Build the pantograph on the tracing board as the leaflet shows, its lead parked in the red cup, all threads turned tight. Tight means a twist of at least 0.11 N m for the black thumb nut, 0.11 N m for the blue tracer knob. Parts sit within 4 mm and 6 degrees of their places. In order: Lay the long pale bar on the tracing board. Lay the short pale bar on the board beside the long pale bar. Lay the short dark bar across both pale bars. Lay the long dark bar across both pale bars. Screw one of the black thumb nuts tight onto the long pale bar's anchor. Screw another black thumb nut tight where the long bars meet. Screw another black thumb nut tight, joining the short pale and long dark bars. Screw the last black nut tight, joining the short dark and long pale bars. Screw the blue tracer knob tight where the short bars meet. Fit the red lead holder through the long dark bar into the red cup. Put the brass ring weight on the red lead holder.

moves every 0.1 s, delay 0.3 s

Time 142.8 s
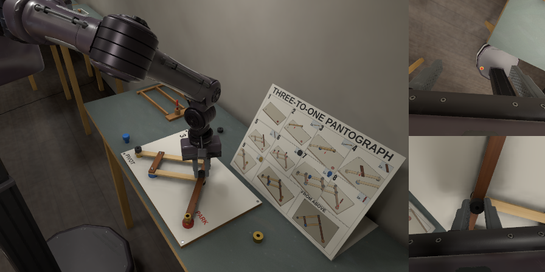C536 R497662423500600500401500515022e467544375 L360588570500600500579500438110e292499546

R499500499500552499500
R499500499500552500500
R499500500500552500500
R499500500500552500500
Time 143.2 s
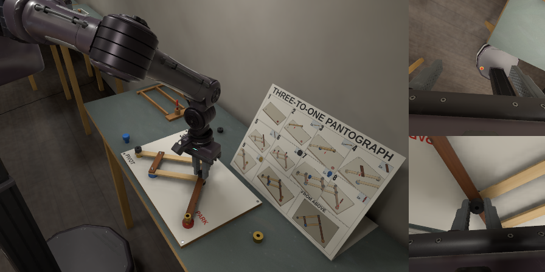C536 R497662423500600500433500574022e467544375 L360588570500600500579500438110e292499546

R499500500500552500500
R499500499500552500500
R499500499499552500500
R499500499499552500500
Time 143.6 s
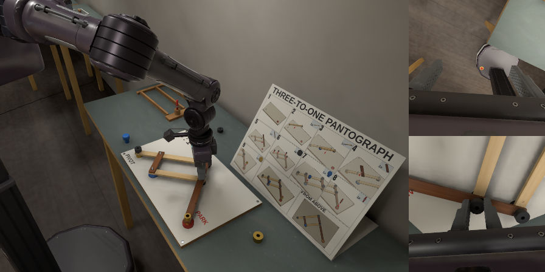C536 R497662424500600500506500600022e467544375 L360588570500600500579500438110e292499546

R499500500500552500500
R499500499500552500500
R499500499500552500500
R499500499500552500500
